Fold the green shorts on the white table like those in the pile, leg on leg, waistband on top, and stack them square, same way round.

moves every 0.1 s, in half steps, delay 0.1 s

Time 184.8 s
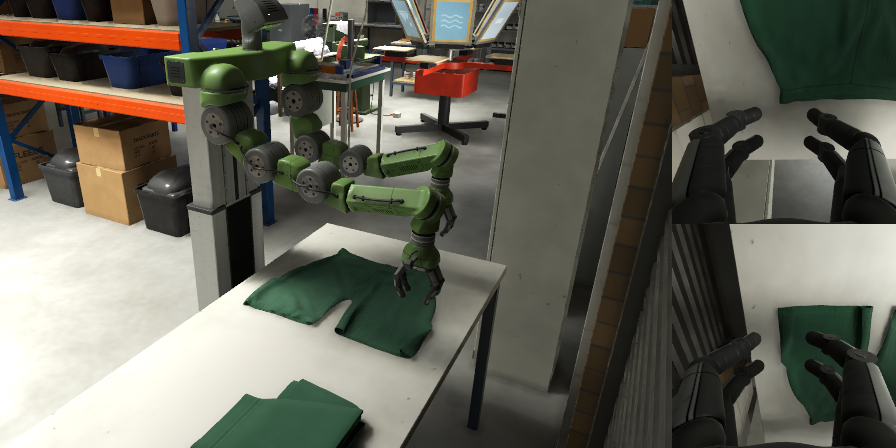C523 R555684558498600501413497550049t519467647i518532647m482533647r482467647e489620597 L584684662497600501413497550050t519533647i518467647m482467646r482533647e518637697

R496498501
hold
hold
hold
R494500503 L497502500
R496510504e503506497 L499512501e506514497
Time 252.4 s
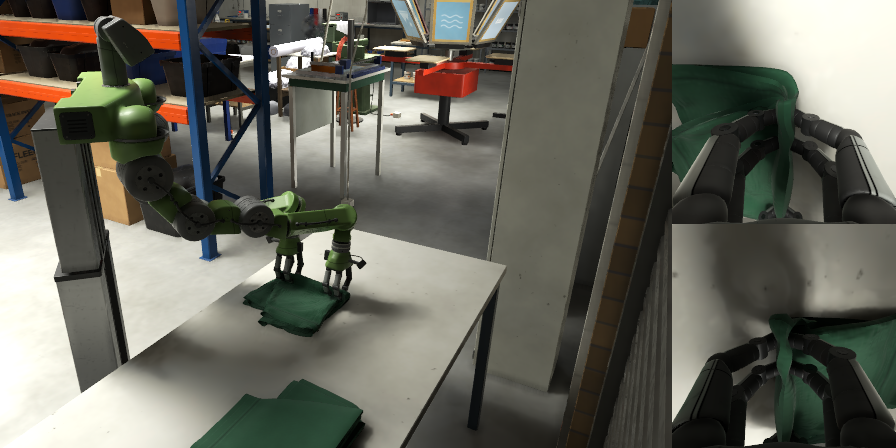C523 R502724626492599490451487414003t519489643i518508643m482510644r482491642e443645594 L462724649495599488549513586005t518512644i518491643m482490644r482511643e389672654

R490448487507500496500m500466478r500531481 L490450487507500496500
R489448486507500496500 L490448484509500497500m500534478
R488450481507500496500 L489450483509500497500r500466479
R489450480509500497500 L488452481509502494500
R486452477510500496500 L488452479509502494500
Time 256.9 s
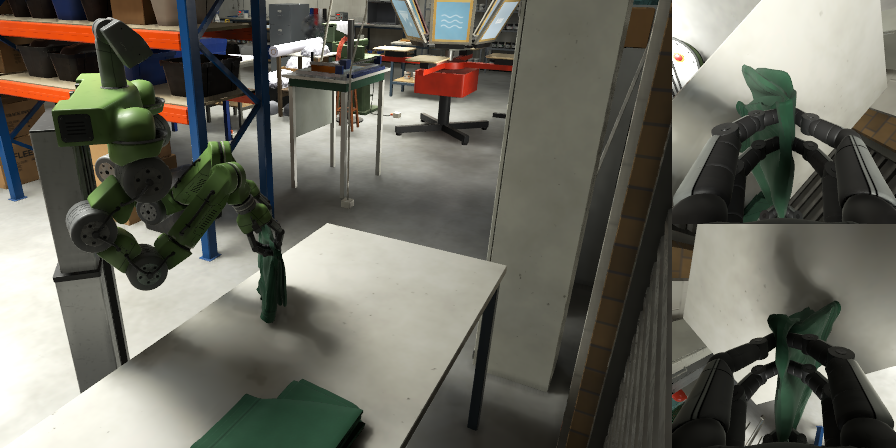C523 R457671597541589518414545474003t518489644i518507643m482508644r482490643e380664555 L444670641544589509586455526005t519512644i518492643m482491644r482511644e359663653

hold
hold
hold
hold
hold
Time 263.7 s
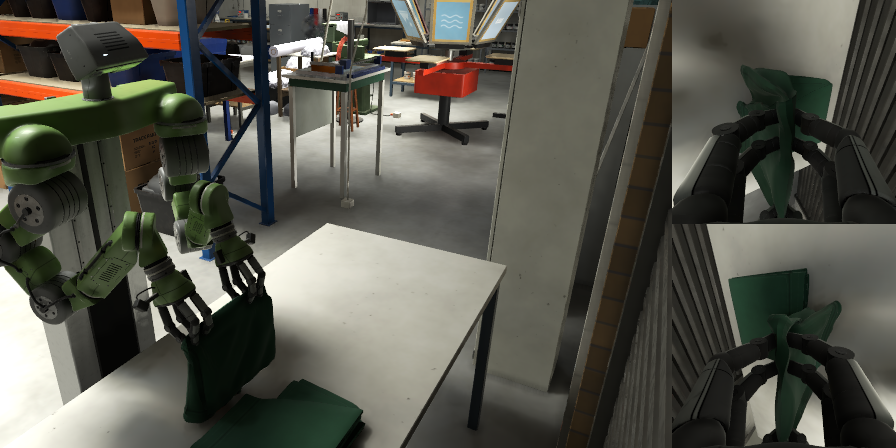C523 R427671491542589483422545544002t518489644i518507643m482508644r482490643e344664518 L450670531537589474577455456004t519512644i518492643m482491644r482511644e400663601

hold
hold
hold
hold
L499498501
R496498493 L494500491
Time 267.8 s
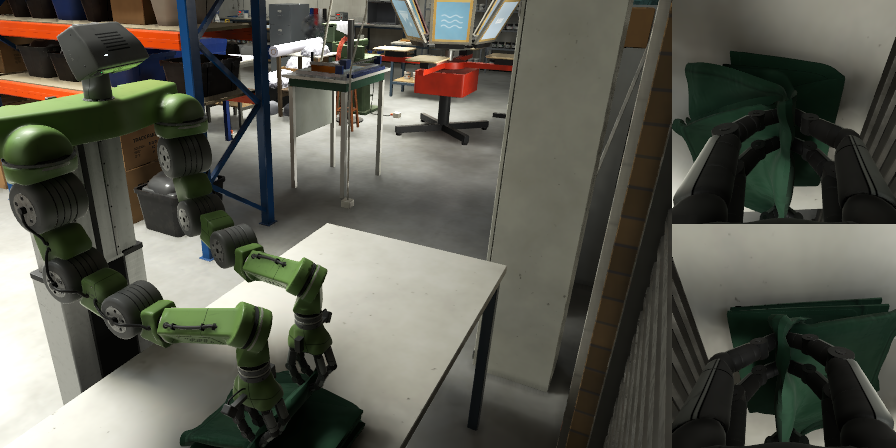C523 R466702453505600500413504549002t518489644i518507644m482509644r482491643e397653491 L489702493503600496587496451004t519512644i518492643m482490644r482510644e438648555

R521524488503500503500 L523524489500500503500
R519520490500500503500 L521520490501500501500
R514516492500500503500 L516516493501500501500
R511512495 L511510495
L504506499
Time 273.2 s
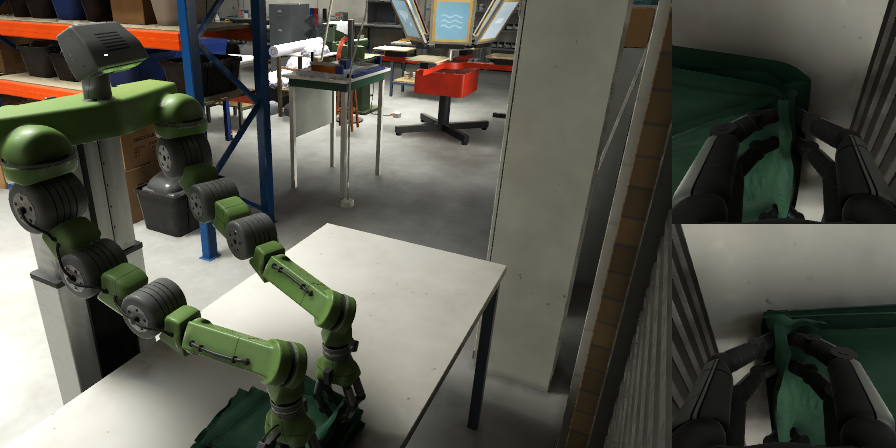C523 R482715445507600499413507549013t518484646i518513645m482513645r482485646e410647483 L504715484505600495587493452014t519517646i518487644m482486645r482515646e451636544

R500498500t500496501i500511502m500510502r500494501 L500498503497500497500t500505501i500489503m500490502r500507501
R500498500499500499500t500493500i500516501m500516501r500492500 L500498503t500507500i500484502m500485501r500508500
R499500501500500497500t500498500i500511501m500511501r500498500 L499500504500500497500t500502500i500488501m500489501r500502500
R499500501500500497500t500494500i500515501m500515500r500494500 L499498504500500497500t500506500i500483501m500484501r500506500
R500500500499500499500t500497500i500510501m500510500r500497500 L497500503t500502500i500489500m500490500r500503500
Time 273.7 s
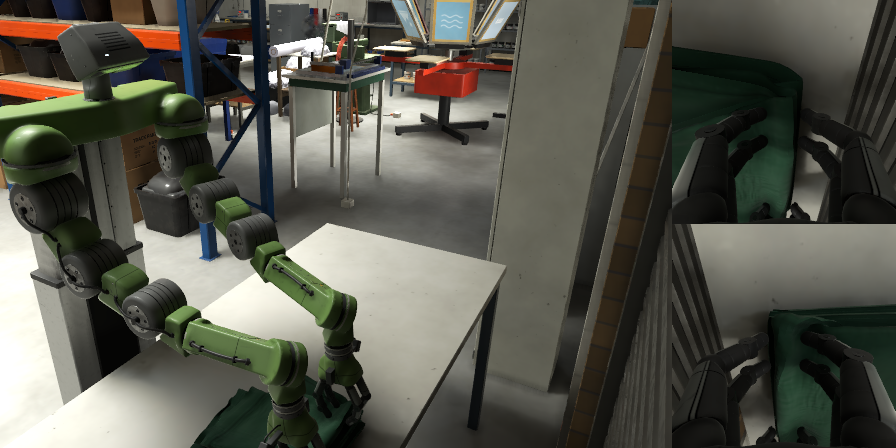C523 R483715444509600498413509549036t518476647i518527646m482527647r482475647e410647483 L506714483507600494587491452038t519526647i518472647m482472646r482525646e451636544

R500500500499500499500t500492500i500514500m500514500r500492500 L499500501499500499500t500507500i500486500m500486500r500508500
R500500500499500499500t500493500i500513500m500512500r500493500 L500500503
R499500501499500499500t500495500 L499500504499500499500
Ri500507500m500506500 Lt500502500i500495500m500495500
Ri500503500m500502500r500499500 Li500498500m500498500
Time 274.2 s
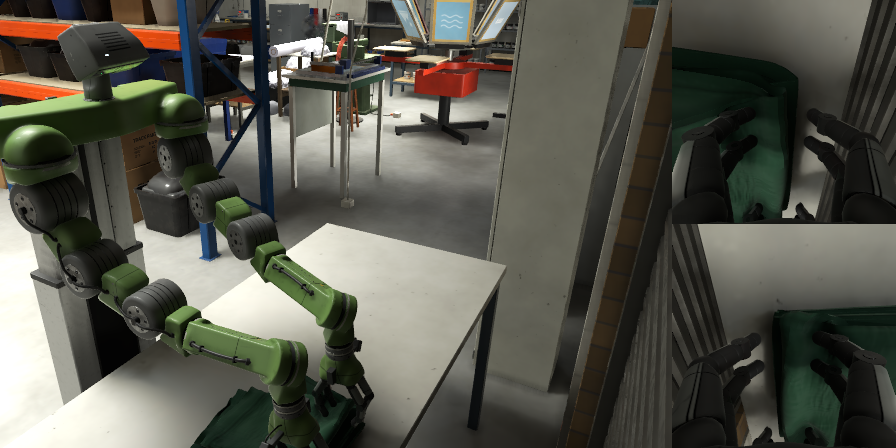C523 R484714443510599497413511549057t518467647i518540646m482540646r482467647e410647483 L507714483508599493587489452057t519533647i518460646m482460646r482533647e451636544

Ri500501500m500500501 L494502506i500499500m500500501
Ri500499500m500499500 Li500501500m500501501
Ri500498501m500498501 Li500502501m500502501
R496502504t500497500i500499501m500499500r500498500 Lt500503500i500500501m500501500r500502500
R496496504m500499500r500497500 L496494504i500500501
R497484503i500499500m500499500r500498500 L496484504t500502500m500501500
R497470503t500496500i500503500m500502500r500495500 L496470504t500504500i500497500m500497500r500505500
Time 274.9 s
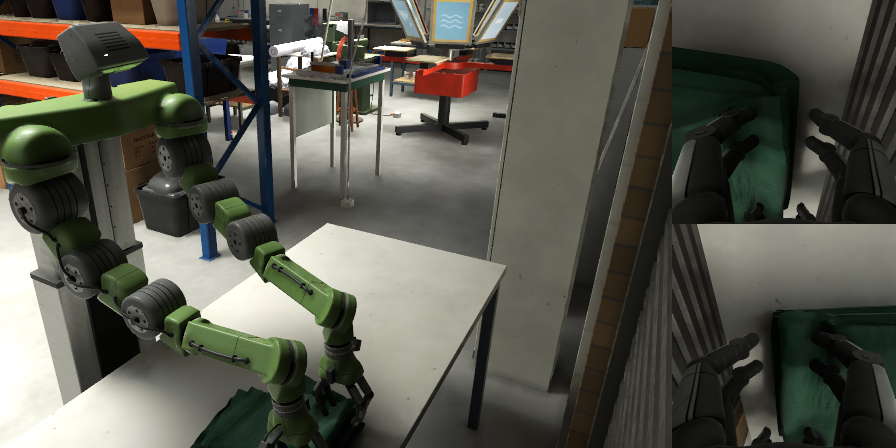C523 R484713443510599497413511549058t518465647i518538647m482538646r482465647e410648483 L506713483508599493587489452058t519536647i518462647m482462647r482535647e450636545

R497456503499500499500t500499500i500501500m500500501r500498500 L496456504499500499500t500501500i500500499m500499500r500502500
R493446504499500496500t500494500i500504500m500504500r500494500 L493446510499500496500t500506500i500496500m500496500r500506500
R484440504497500494500t500499500i500499500m500499500r500499500 L490440515497500494500t500501500i500501500m500501500r500501500
R476436504496500496500t500494500i500504500m500505500r500494500 L483438520497500494500t500506500i500495500m500495500r500506500
R469436508493500496500t500499500i500500499m500501500r500499500 L477436525499500493500t500501500i500500499m500499500r500501500
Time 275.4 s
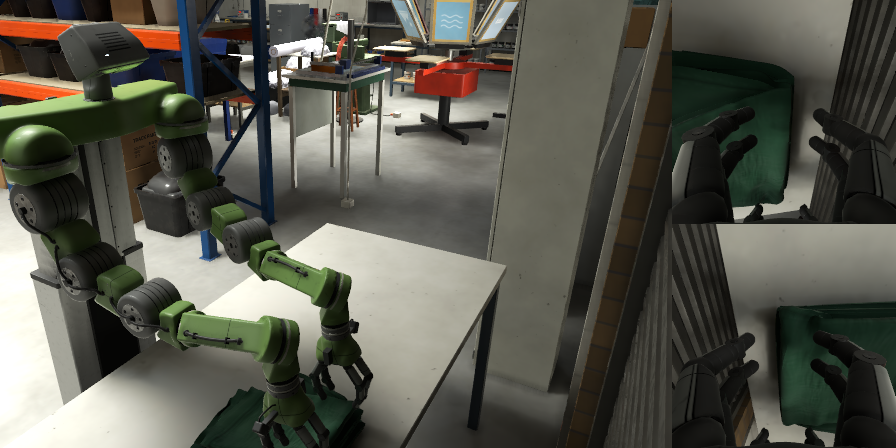C523 R483703444513599495414514549065t518460647i518541647m482540647r482461647e407647485 L506703484511599492587486452065t519540647i518459647m482460647r482539647e447640548

R457434514493500496500t500494500i500506500m500506500r500494500 L467436532500500492500t500506500i500494500m500494500r500507500e473528521
R446434519494500494500t500499500i500501500m500501500r500499500 L458434538499500490500t500501500i500499500m500499500r500501500
R439438520493500493500t500494500i500506500m500506500r500494500 L451438545499500490500t500506500i500494500m500494500r500506500
R432444522492502494500t500497500i500501500m500501500r500499500 L446442550499498490500t500503500i500499500m500499500r500501500
R428448523492502494500t500494500i500506500m500506500r500493500 L445448553500498492500t500506500i500494500m500494500r500506500
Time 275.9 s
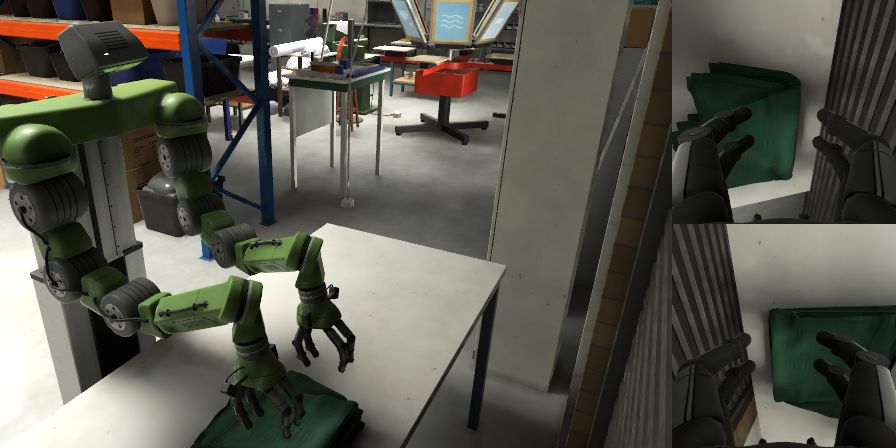C523 R470685447520597488415523547075t518455647i518545647m482545647r482455647e396651490 L496684494521597489585477452075t519546647i518455647m482455647r482545647e438648556

R428452523493500496500t500495500i500502500m500502500r500498500 L445454553500500492500t500505500i500499500m500498500r500502500
R432460522494500497500t500495500i500506500m500506500r500493500 L447462549500500492500t500505500i500494500m500494500r500507500
R437468522494500497500t500495500i500503500m500503500r500497500 L448468544500498494500t500505500i500497500m500497500r500504500
R446478519496500496500i500506500m500506500r500494500 L458478538501498496500i500494500m500494500r500506500
R459488515t500492500i500510500m500510500r500490500 L467488529500500497500t500508500i500490500m500490500r500509500
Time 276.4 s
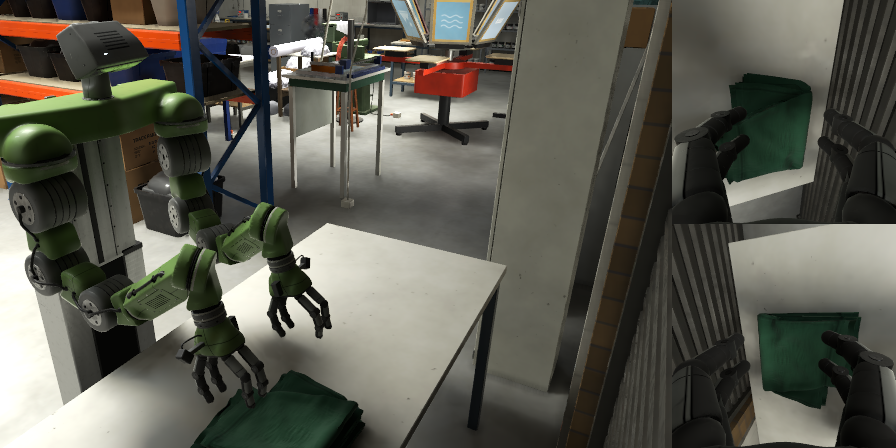C523 R452674452525595482417531546087t518447647i518550647m482550647r482449647e382654497 L482673506529595488583469454088t519553647i518450647m482450647r482551647e426652566

R476496510 L480496517
R490498504 Lr500506500
L499500501
hold
Rt500501500i500499500m500499500r500501500 Lt500499500i500501500m500501500r500499500
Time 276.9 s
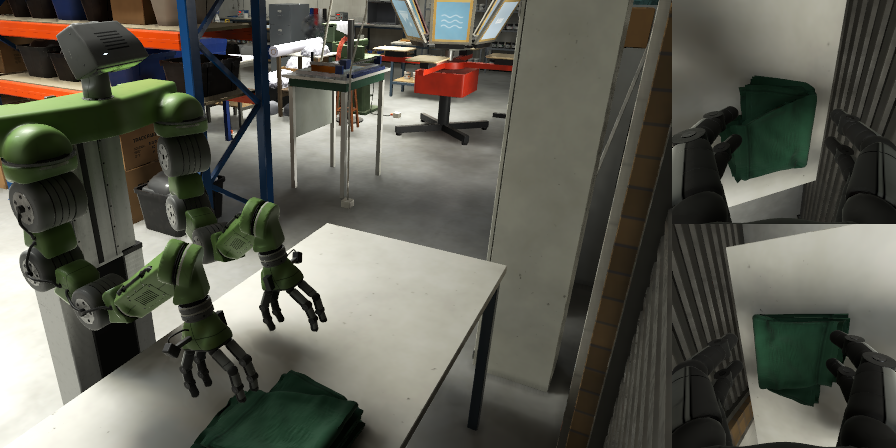C523 R448673454526595482417531546104t518440647i518560647m482560647r482440647e377654500 L479673509529595488583469454104t519560647i518440647m482440647r482559647e422653570

R491498506499500499500t500499500i500501500m500501500r500499500 L491498508499500499500t500501500i500499500m500499500r500502500
R481498512497500497500t500499500 L483498517t500500499r500501500
R470496521497500497500t500497500i500503500m500503500r500497500 L474496528499500496500t500503500i500497500m500497500r500504500
R459496526497500494500t500499500i500501500m500501500r500499500 L467496535497500494500t500501500i500499500m500499500r500501500
R451496530497500494500t500496500i500504500m500504500r500496500 L460496542497500494500t500504500i500496500m500496500r500504500
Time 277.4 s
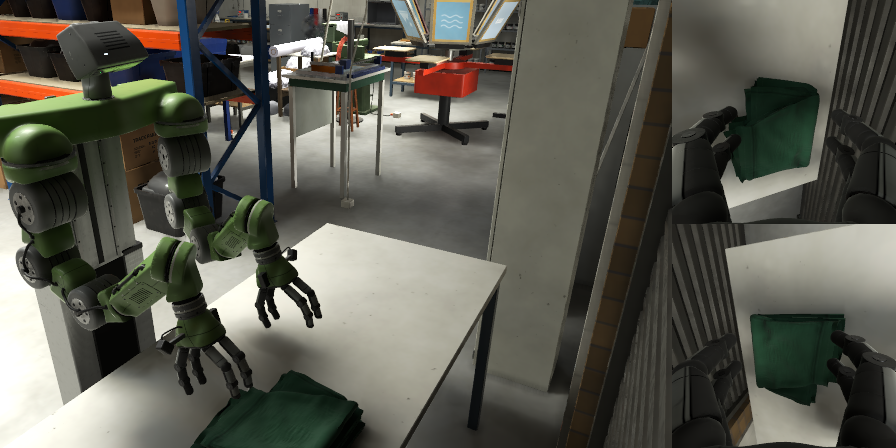C523 R444672456527594480418533546107t518439647i518561647m482561647r482438647e374656502 L476672513531594487582466454106t519561647i518439647m482439647r482561647e420655573

R447496532497500494500t500498500i500501500m500501500r500499500 L455496546497500494500t500502500i500499500m500499500r500500499
R446496533497500494500t500495500i500505500m500505500r500495500e471510517 L454496547497500494500t500505500i500495500m500495500r500505500e458506555
R446496533496500496500t500498500i500501500m500501500r500500499e444510535 L454498547497500494500t500502500i500499500m500499500r500501500e475500532
R446498533497502494500t500496500i500506500m500506500r500495500e440506539 L454496547497500494500t500504500i500495500m500495500r500506500e462512553
R446498533497502494500t500498500i500501500m500501500r500499500e439506540 L453498549496500493500t500502500i500499500m500499500r500501500e460510559
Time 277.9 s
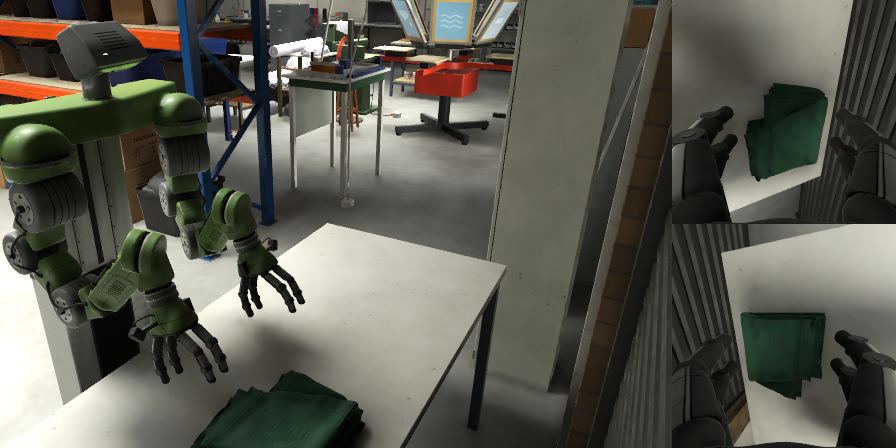C523 R431671464533592477420540544116t518434647i518565647m482565647r482435647e360660510 L464671524536592484580461455115t519566647i518435647m482435647r482565647e410659586

R446496533497500494500t500496500i500505500m500505500r500494500 L453498549497500494500t500504500i500495500m500495500r500505500e461506560
R446496533497500494500t500498500i500501500m500501500r500498500 L453496546497500494500i500498500m500498500r500501500
R447498532497500494500t500496500i500505500m500505500r500495500 L455496546497498494500t500504500i500495500m500495500r500505500
R451498530496500496500t500498500i500502500m500502500r500499500 L457498542497500494500t500502500i500498500m500498500r500502500
R459498526497500497500t500497500i500504500m500504500r500496500 L464500535499500496500t500503500i500496500m500496500r500504500
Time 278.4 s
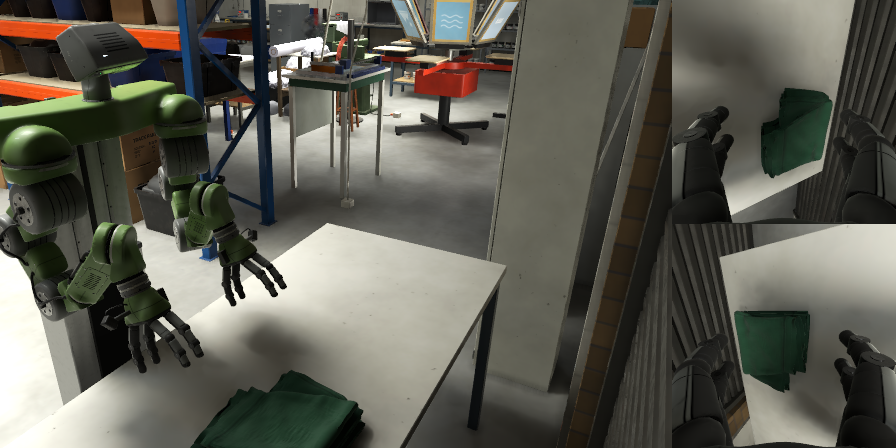C523 R417670472538589474423546544126t518428647i518571647m482571647r482429647e345663520 L452670536542589481577454457126t519572647i518429647m482429647r482571647e400661601

R469498519499500499500r500498500 L473500526
R480500511499500499500 L484500518500500500500
hold
hold
hold
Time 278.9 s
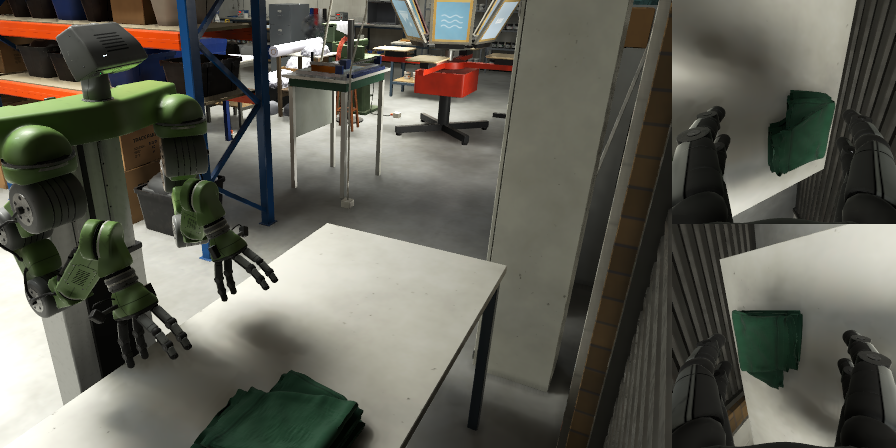C523 R411670476540587473424548543126t518426647i518574647m482574647r482426647e337665526 L447670541544588480576452457126t519574646i518426647m482426647r482574647e396662610

hold
hold
hold
hold
hold
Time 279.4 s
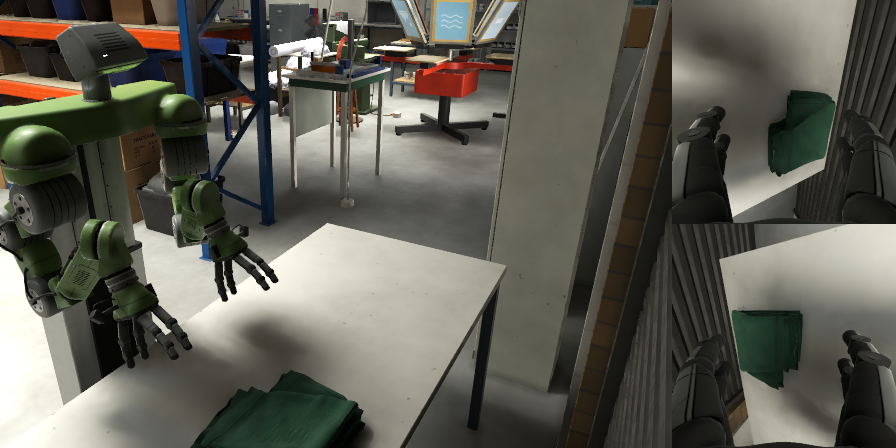C523 R411670476540588473423548543126t518426647i518574647m482574647r482426647e337664525 L448670541544588480577452457126t519574647i518426647m482426647r482574647e396662609

hold
hold
hold
hold
hold
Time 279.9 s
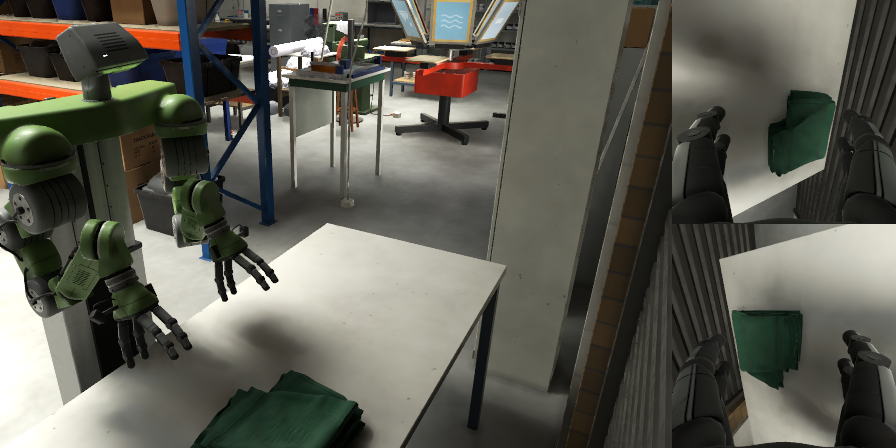C523 R411670476540588473423548543126t518426647i518574647m482574647r482426647e337664525 L448670541544588480577452457126t519574647i518426647m482426647r482574647e396662609

done
